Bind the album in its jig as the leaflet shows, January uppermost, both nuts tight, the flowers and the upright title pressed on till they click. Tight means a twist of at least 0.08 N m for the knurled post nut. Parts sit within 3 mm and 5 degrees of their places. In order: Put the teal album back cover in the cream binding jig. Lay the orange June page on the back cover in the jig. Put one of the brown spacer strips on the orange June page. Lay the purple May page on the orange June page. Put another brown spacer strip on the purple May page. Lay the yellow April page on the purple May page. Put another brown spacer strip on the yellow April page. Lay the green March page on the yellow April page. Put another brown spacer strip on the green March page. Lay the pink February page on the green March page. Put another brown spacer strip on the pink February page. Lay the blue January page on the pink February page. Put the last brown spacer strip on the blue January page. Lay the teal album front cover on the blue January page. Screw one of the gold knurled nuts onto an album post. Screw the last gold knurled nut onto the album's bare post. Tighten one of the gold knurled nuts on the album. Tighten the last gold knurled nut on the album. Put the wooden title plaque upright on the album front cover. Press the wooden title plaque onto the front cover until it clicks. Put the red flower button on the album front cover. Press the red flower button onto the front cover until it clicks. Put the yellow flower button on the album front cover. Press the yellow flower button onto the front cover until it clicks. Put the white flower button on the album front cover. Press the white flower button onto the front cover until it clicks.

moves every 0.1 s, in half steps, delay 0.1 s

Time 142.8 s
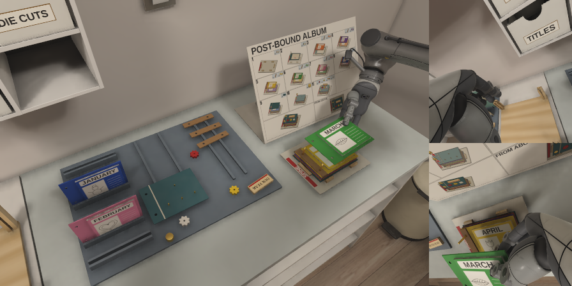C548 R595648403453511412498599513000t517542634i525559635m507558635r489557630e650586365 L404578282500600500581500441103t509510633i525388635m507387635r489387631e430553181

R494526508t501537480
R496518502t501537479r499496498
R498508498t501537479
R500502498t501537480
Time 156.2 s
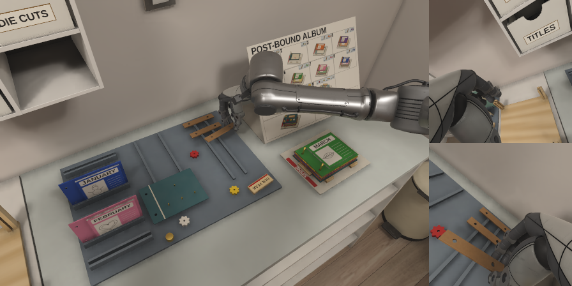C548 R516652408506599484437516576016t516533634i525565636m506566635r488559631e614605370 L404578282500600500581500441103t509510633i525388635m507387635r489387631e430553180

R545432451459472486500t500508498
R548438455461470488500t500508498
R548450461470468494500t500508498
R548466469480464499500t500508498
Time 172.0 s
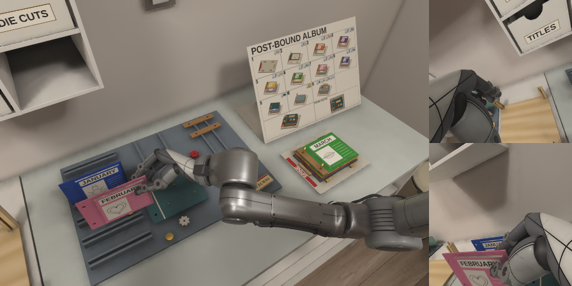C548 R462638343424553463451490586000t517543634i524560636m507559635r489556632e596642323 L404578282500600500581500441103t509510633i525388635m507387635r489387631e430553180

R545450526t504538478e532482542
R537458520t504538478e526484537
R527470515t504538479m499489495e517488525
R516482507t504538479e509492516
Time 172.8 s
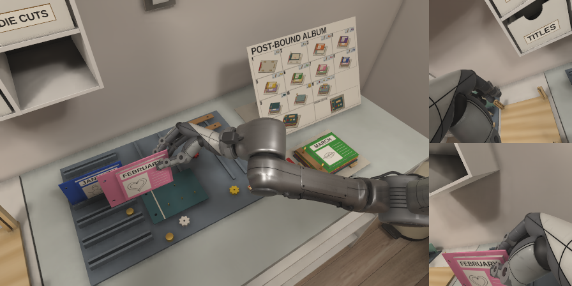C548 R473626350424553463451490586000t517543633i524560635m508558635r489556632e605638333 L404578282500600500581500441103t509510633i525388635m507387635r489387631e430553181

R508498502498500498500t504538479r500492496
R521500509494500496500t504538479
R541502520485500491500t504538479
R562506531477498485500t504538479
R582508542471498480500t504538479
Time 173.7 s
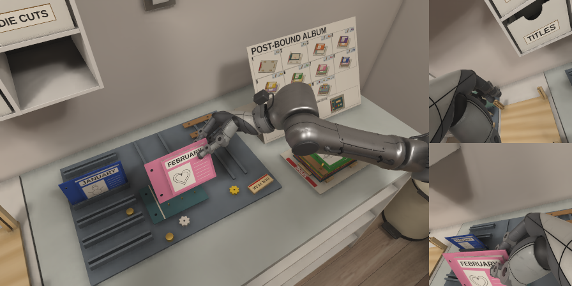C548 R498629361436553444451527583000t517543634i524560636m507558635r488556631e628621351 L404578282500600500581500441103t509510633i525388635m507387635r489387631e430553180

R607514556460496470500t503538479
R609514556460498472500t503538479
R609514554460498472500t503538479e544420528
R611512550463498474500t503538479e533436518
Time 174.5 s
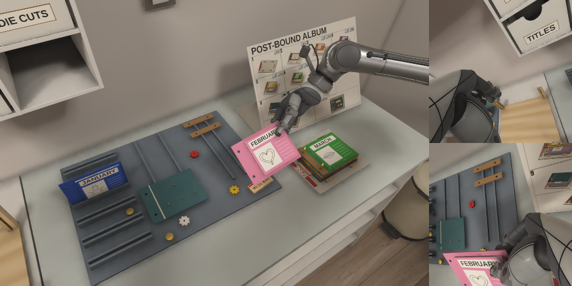C548 R546635383454534418471582550000t517543633i524560636m507558635r488556631e653587362 L404578282500600500581500441103t509510633i525388635m507387635r489387631e430553181

R616516536475502481500t503538479
R616514536475502483500t503538480i496477489
R616516536475502483500t503538479i494479490
R610514532477502485500t503538479
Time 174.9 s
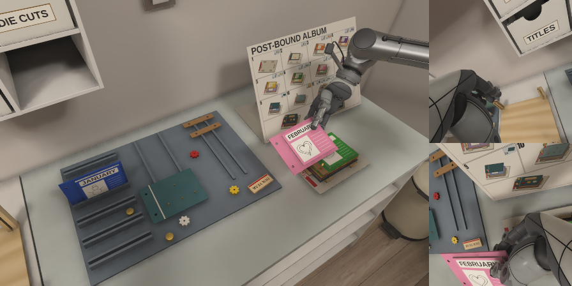C548 R571638391455523414484593534000t517543634i526559635m508558635r488556632e658580361 L404578282500600500581500441103t509510633i525388635m507387635r489387631e430553181

R600512529479502485500t503538479i496478489
R579510524483500487500t503538479i494480490
R559508517487500491500t503538479i495479489
R536504508492500494500t503538479i497475488
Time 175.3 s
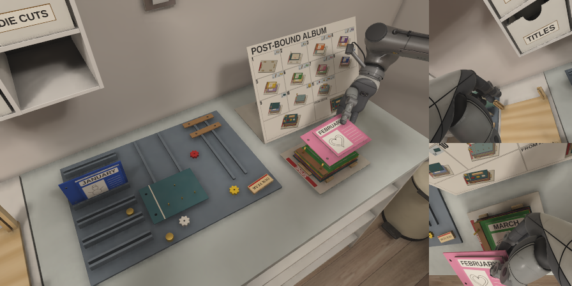C548 R592641398455514412494598519000t517543634i523560635m507558635r488555631e657578363 L404578282500600500581500441103t509510633i525388635m507387635r489387631e430553181

R520502501t503538479i498474487
R510500497t503538479i497476488
Rt503538479i495477489
R502498498t503538480
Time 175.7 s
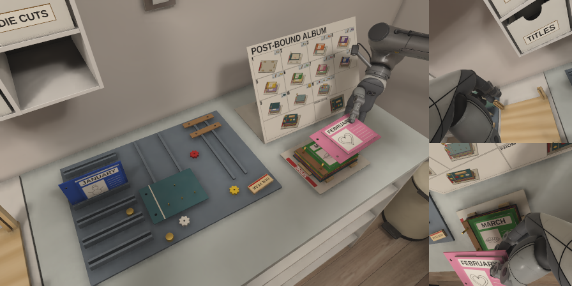C548 R597641399455512411496599515000t517543634i525560635m508558635r488555631e656578364 L404578282500600500581500441103t509510633i525388635m507387635r489387631e430553181

Rt503538480
Rt503538479i495478489r501492496
R500502500t503539479i494479490
R498508502t503539479i496478489
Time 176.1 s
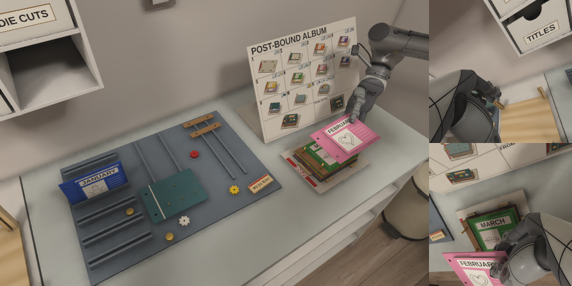C548 R598641399455512411496599515000t517542634i525559635m508558635r488556631e656578364 L404578282500600500581500441103t509510633i525388635m507387635r489387631e430553181

R492516506498500500500t503539479r500493496
R489526513t503538479
R489534515498500502500t503538479i497476488r500494497
R489536517498500502500t503538479m498490495r501496498
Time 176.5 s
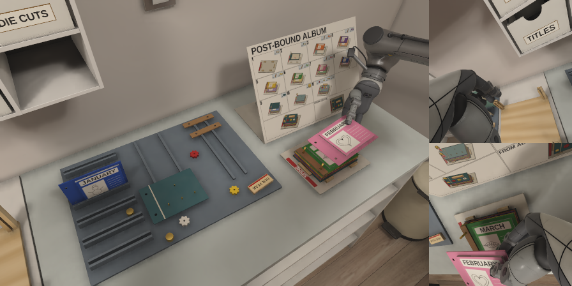C548 R596646401455511411496599514000t517543634i523560635m507558635r488554630e651582365 L404578282500600500581500441103t509510633i525388635m507387635r489387631e430553181

R489534513t503539479
R492528508500500500500t503539479i496477489r501494497
R496518502t503539479i496478489m500491495r500494497
R498508498t503538479
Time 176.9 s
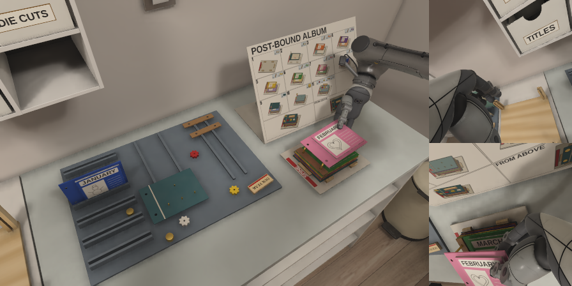C548 R594653405455509411495599512000t517543634i525560635m506558635r489556631e643589368 L404578282500600500581500441103t509510633i525388635m507387635r489387631e430553181

R498502496t503538479i496476488
R500500498t503538479
Rt503538479
Rt503538479i495479489
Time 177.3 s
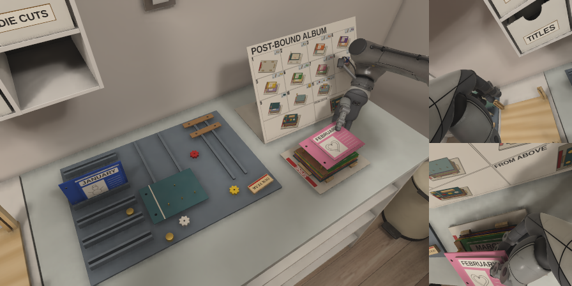C548 R594655405455509411495599512000t517542634i526559635m507558635r489556631e642590368 L404578282500600500581500441103t509510633i525388635m507387635r489387631e430553180

Rt503538479i495479490m499490495
Rt503538479
Rt502538479i497476488
R500496496t502537480i499473487r500496498
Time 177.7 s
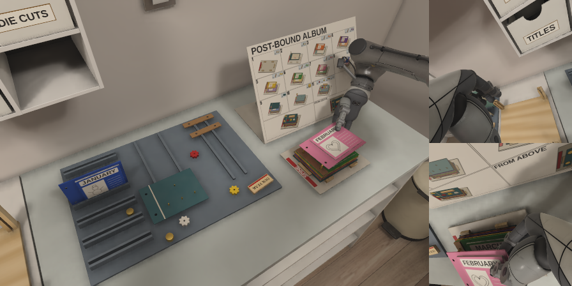C548 R594655405455509411495599513000t517543633i521561636m506558635r489554630e642590368 L404578282500600500581500441103t509510633i525388635m507387635r489387631e430553180

Rt502537480
Rt502537480i497475488
Rt502537480i496476488
Rt502537480
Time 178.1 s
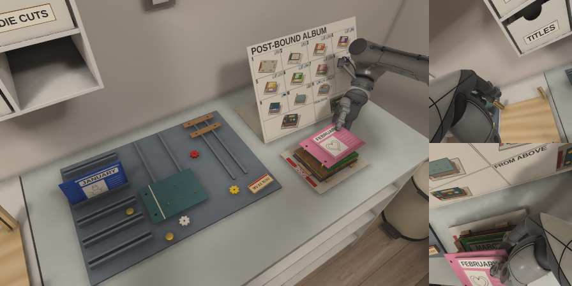C548 R594655405455509411495599513000t517543634i524560636m506558635r489556630e642590368 L404578282500600500581500441103t509510633i525388635m507387635r489387631e430553181

Rt502537480
Rt502538480i495477489
R500496496502502502500t502538480
R500498496504502502500t502538479i495478489
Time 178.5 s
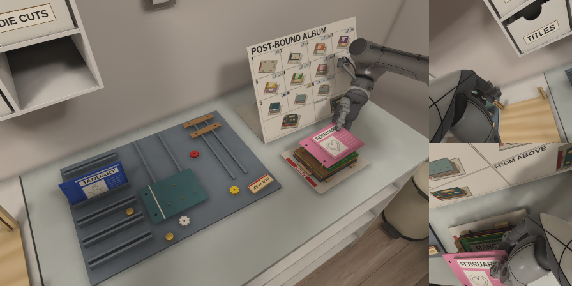C548 R594655405455509411495599513000t517543634i526560636m506558635r489556631e642590368 L404578282500600500581500441103t509510633i525388635m507387635r489387631e430553181

R502498496506502502500t502538479
R502500498506502500500t502538479
R500500498504502498500t502538479i496477488
R500500496504502494500t502538479
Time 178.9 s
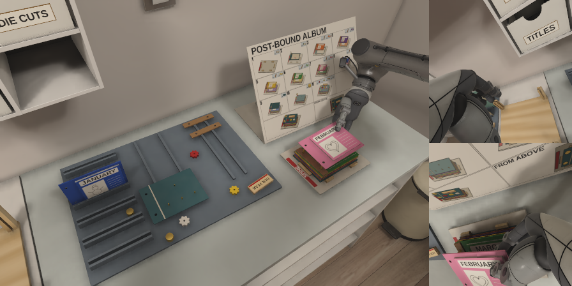C548 R594655405454512412494598516000t517543634i525560636m506558635r489556631e645589367 L404578282500600500581500441103t509510633i525388635m507387635r489387631e430553181

R500498496506502492500t502538479
R500498496506500494500t501538480i497475488m500491496
R500496496506500496500t501537480
R500496496502500496500t501538480
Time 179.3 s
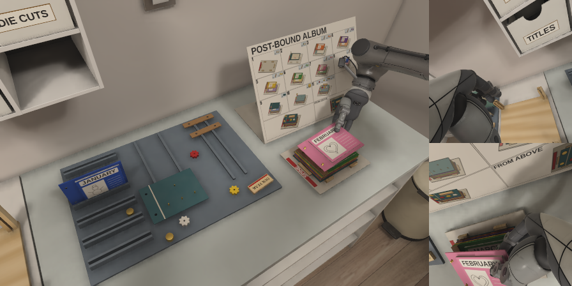C548 R593656405454517413499598520000t517543634i524560635m506558635r489556630e647588366 L404578282500600500581500441103t509510633i525388635m507387635r489387631e430553181

Rt501538479i496477488m499490495
R500498498t501538479
Rt501538479
Rt501538479m500491495
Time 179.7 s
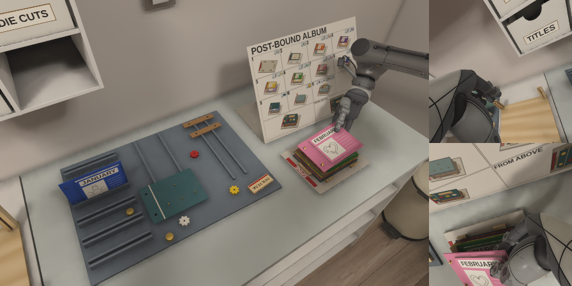C548 R593656405454519413501598520000t517543634i525560635m506558635r489556631e647587366 L404578282500600500581500441103t509510633i525388635m507387635r489387631e430553181

Rt501538480
R500498498t501538480
R500500498500500496500t501538480
R500502496500500494500t501538480
R500504496500500492500t501538480
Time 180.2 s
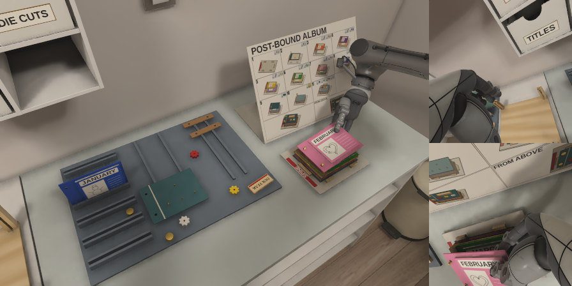C548 R593656405455519413503598520000t517543634i525560635m506558635r489556631e647587366 L404578282500600500581500441103t509510633i525388635m507387635r489387631e430553181

R500502498t501538480
R500500498502500496500t500530486i497483492m499493497r500496498
Rt500511496i499494498m500498499r500499499
Rt500499500i500501500m500501500r500501500
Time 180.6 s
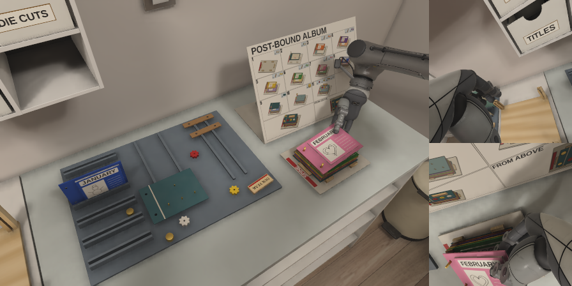C548 R593657405455521413507598521001t517542634i526560635m506558635r489557631e646587367 L404578282500600500581500441103t509510633i525388635m507387635r489387631e430553181

hold
Ri500501500m500501500r500501500
Rt500501500i500501500m500502500r500501500
Rt500499499i500503500m500504500r500503500
Rt499496499i500505500m500508500r500507500
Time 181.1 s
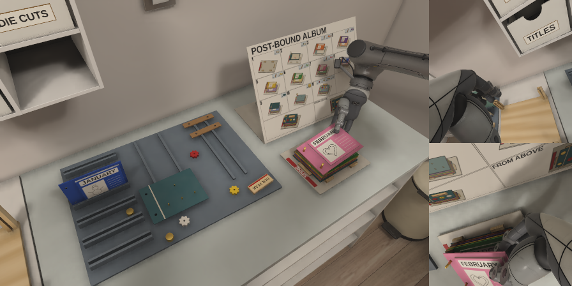C548 R593657405455522413507598521005t517539634i525562636m506559635r489558631e646587367 L404578282500600500581500441103t509510633i525388635m507387635r489387631e430553181

Rt499495500i500504500m500510501r500507500
Ri500501500m501511502
Rt500499501m501511503r500502501
R500502498498500500500m501512503
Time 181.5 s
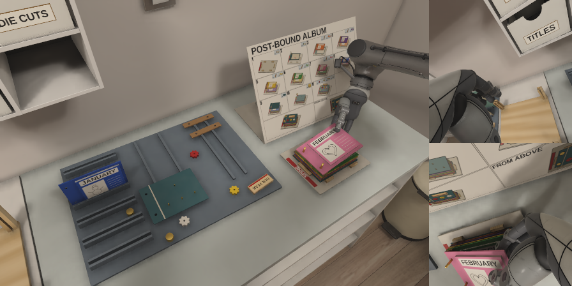C548 R593657405455522413507598521013t516535634i525566635m506561633r489565631e646587367 L404578282500600500581500441103t509510633i525388635m507387635r489387631e430553181

R502502498t500501500m501512504
R502502500m501513504
R506502502m501514505
R510502503
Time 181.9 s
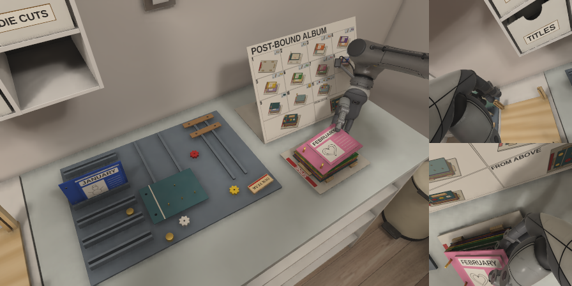C548 R594657405455521413507598520013t516535634i525565635m507563634r489566632e646587367 L404578282500600500581500441103t509510633i525388635m507387635r489387631e430553181

R516502505m500513504
R525502511m500512503
R529500514
R533496516m500502501
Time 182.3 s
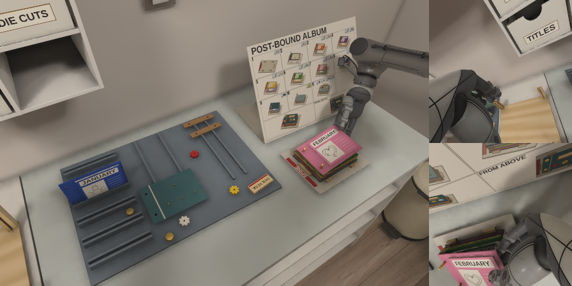C548 R598657408455521413507598520018t516535634i525565636m507574637r489566632e645587368 L404578282500600500581500441103t509510633i525388635m507387635r489387631e430553181

R535488516m500492498
R533476508m500491498
R522464499502496500500t500498500i499502500m500495498r500503500
R503458488506490502500t499494500i499506500m500503499r500506500
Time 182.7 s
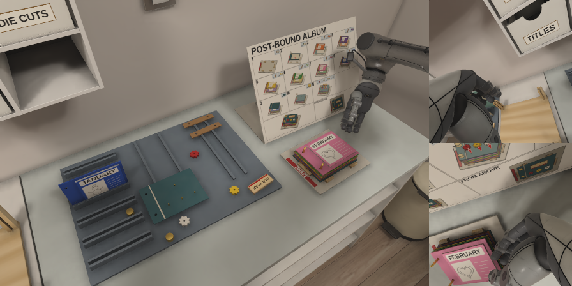C548 R605654411456521413507598520015t516535634i525565636m507568636r489566632e644586369 L404578282500600500581500441103t509510633i525388635m507387635r489387631e430553180

R479458479510484505500t499493500i500507500m500506500r500507500
R450468473514476507500
R428480470521468509500
R412490467525462511500
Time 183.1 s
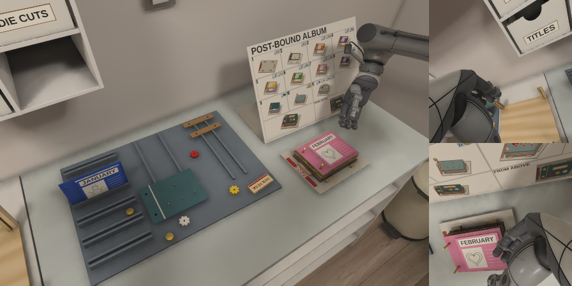C548 R598647407468528409499595530028t515529634i525573635m507573636r488573632e650580368 L404578282500600500581500441103t509510633i525388635m507387635r489387631e430553180

R402494465525458513500
R400496463525458513500
R402498463527458513500
R402498461527458515500
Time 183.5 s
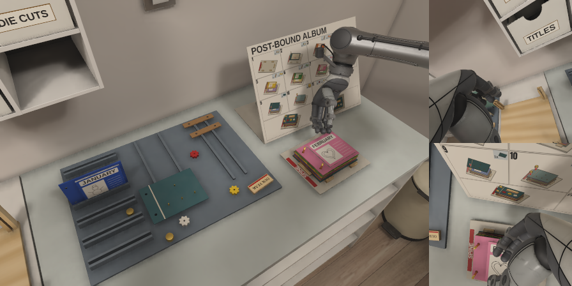C548 R578647400495544410479587544029t515528634i525573636m507573636r488574632e646582369 L404578282500600500581500441103t509510633i525388635m507387635r489387631e430553181

R402496461527458515500
R402498461527458513500
R402498463527458513500
R404500473529464512500
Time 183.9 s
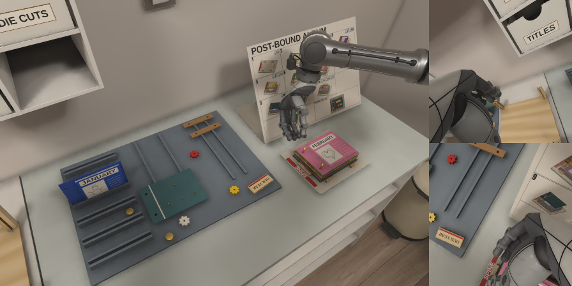C548 R557648392518562423456575550029t515528634i525573636m507573636r488574632e638587372 L404578282500600500581500441103t509510633i525388635m507387635r489387631e430553181

R407502485531472512500
R412506509535484512500
R416512531539494514500
R421516552543506516500
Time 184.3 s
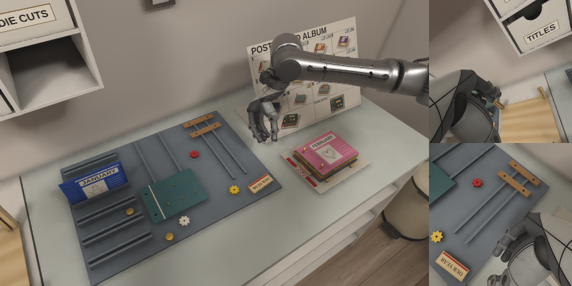C548 R537650393525580445440557557029t515528634i525573636m507573636r489574632e625592375 L404578282500600500581500441103t509510633i525388635m507387635r489387631e430553181

R422520568545514516500
R422522576545518516500
R424522576547518515500
R434522568543516516500
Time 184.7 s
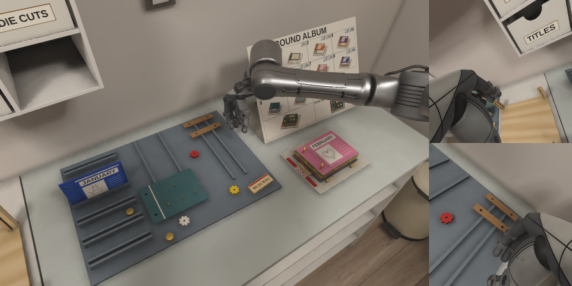C548 R518655409511595472442529576029t515528634i525573636m507573636r489574632e614599374 L404578282500600500581500441103t509510633i525388635m507387635r489387631e430553180

R443520559537514514500
R458516546531512510500
R472512532522508507500
R487508517512506505500
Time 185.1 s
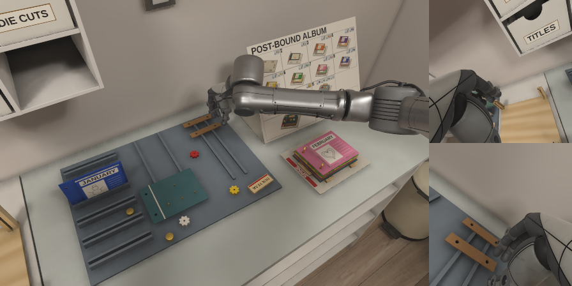C548 R506659422502600496447505585029t515528634i525573636m507574636r489574632e603606371 L404578282500600500581500441103t509510633i525388635m507387635r489387631e430553180

R496504508506504504500
hold
R504500502
hold
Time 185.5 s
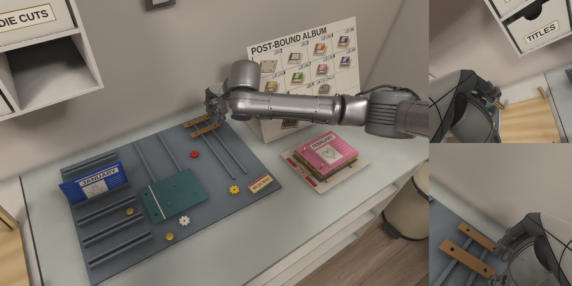C548 R504660424500600500449500586029t515528634i525573636m507574636r489574632e601608370 L404578282500600500581500441103t509510633i525388635m507387635r489387631e430553180

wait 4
R502498500
hold
hold
R502498498
hold
R502500498
R502502500500498500500
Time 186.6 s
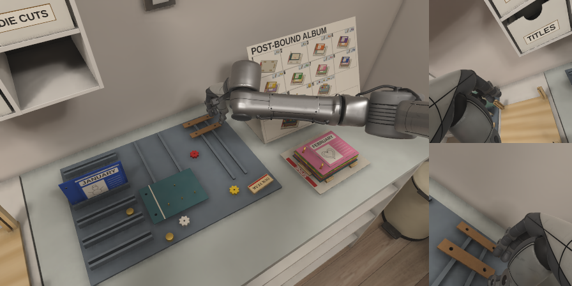C548 R504660424500600500449500586029t515528634i525573636m507573636r489574632e601608370 L404578282500600500581500441103t509510633i525388635m507387635r489387631e430553180

R502506500500496500500
R502510500500496500500
R502516500500496500500
R502518498
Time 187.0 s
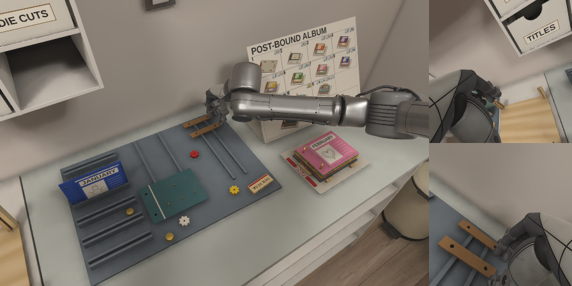C548 R505662425500600500447500585029t515528634i525573636m507574636r489574632e601609369 L404578282500600500581500441103t509510633i525388635m507387635r489387631e430553180

R502518498502498502500
R500518498
R500518498
R502514498
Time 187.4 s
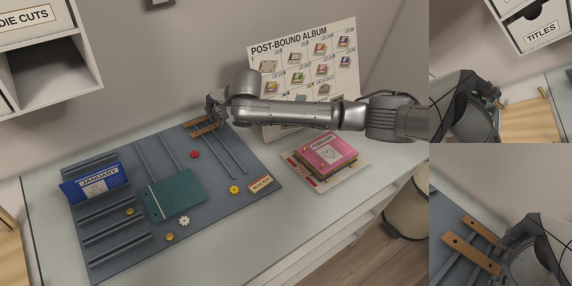C548 R504667425499600500446499584029t515528634i525573636m507574636r489574632e601610368 L404578282500600500581500441103t509510633i525388635m507387635r489387631e430553180

R502508498
R502504498500500500500
R502502498
hold
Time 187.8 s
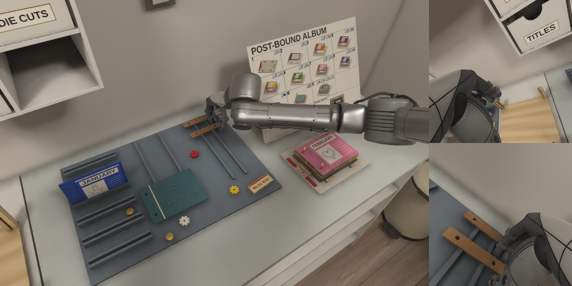C548 R505669425500600500446500584029t515528634i525573636m507573636r489574632e600611367 L404578282500600500581500441103t509510633i525388635m507387635r489387631e430553180

Rt500503500i500498500m500497500r500497500
Rt501506500i500495500m500494500r500494500
Ri500495500m500494500
Rt501505500i500494500m500494500r500494500
